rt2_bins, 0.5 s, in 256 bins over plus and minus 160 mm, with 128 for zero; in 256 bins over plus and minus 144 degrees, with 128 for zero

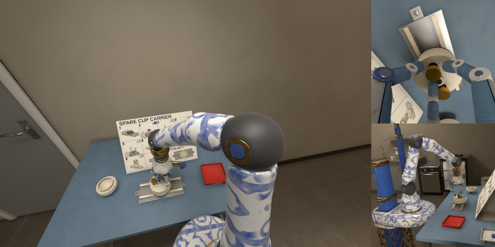R 379 186 95, 0 0 -100, -68 74 1, 34, tips 0 -25 146, 22 12 147, -21 12 146. Base. Camera 26 139 678, 79 -11 -60, -14 -99 0

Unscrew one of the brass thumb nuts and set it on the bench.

0 128 128 128 128 128 74 218 128 134 128 123 125 128 132 126 128 128 128 128
